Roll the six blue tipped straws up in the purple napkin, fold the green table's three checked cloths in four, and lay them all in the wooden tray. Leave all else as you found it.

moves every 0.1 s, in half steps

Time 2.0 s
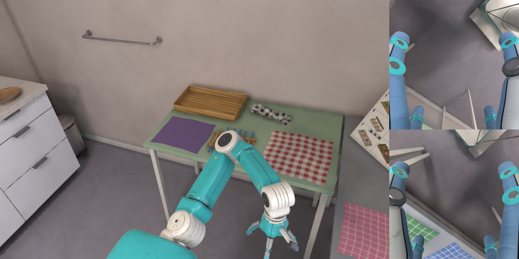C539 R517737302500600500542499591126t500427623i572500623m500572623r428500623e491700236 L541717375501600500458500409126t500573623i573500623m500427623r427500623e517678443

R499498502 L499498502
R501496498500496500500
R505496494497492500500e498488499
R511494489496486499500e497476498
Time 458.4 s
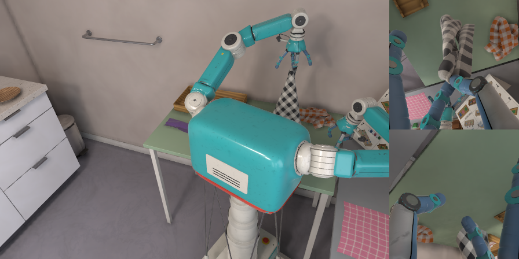C539 R642732505476594524413468539032t500477623i590500614m500523623r404500608e669693422 L601666560500600500500500600000t500502622i575500622m500494623r425500622e533638565

hold
hold
hold
hold
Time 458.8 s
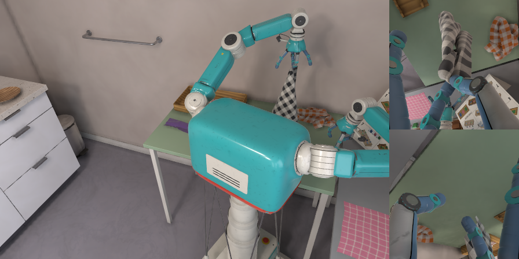C539 R642732505476594524413468539032t500477623i590500614m500523623r404500608e669693422 L601666560500600500500500600000t500502622i575500622m500494623r425500622e533638565

hold
hold
hold
hold
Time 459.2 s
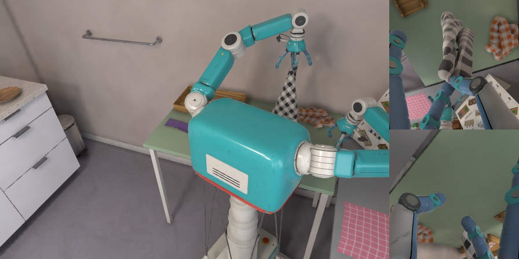C539 R642732505476594524413468539032t500477623i590500614m500523623r404500608e669693422 L601666560500600500500500600000t500502622i575500622m500494623r425500622e533638565

hold
hold
hold
hold
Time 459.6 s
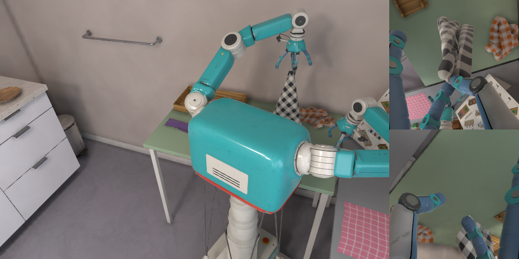C539 R642732505476594524413468539032t500477623i590500614m500523623r404500608e669693422 L601666560500600500500500600000t500502622i575500622m500494623r425500622e533638565

hold
hold
hold
hold
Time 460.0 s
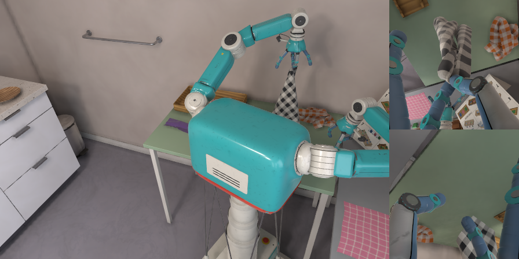C539 R642732505476594524413468539032t500477623i590500614m500523623r404500608e669693422 L601666560500600500500500600000t500502622i575500622m500494623r425500622e533638565

hold
hold
hold
hold
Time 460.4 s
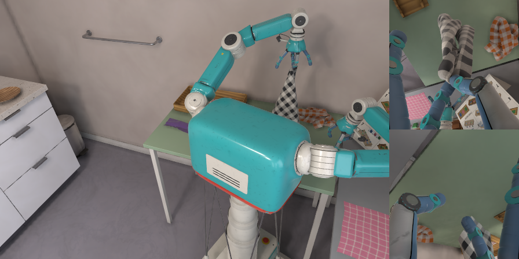C539 R642732505476594524413468539032t500477623i590500614m500523623r404500608e669693422 L601666560500600500500500600000t500502622i575500622m500494623r425500622e533638565

hold
hold
hold
hold
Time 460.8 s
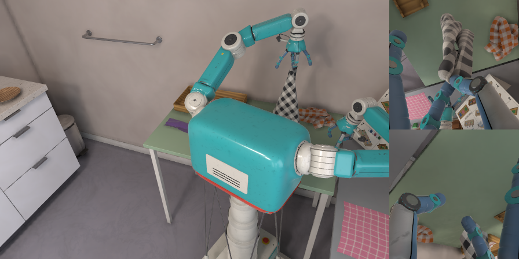C539 R642732505476594524413468539032t500477623i590500614m500523623r404500608e669693422 L601666560500600500500500600000t500502622i575500622m500494623r425500622e533638565

hold
hold
hold
hold
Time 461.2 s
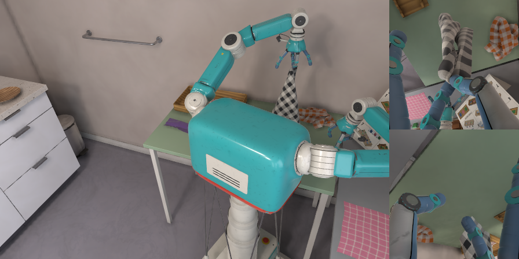C539 R642732505476594524413468539032t500477623i590500614m500523623r404500608e669693422 L601666560500600500500500600000t500502622i575500622m500494623r425500622e533638565

hold
hold
hold
hold
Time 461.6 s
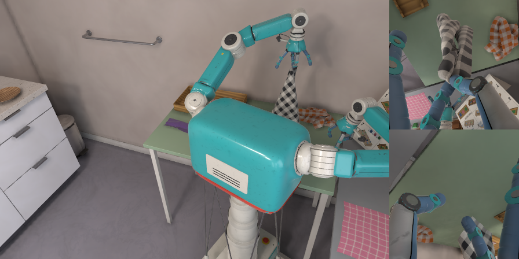C539 R642732505476594524413468539032t500477623i590500614m500523623r404500608e669693422 L601666560500600500500500600000t500502622i575500622m500494623r425500622e533638565

hold
hold
hold
hold
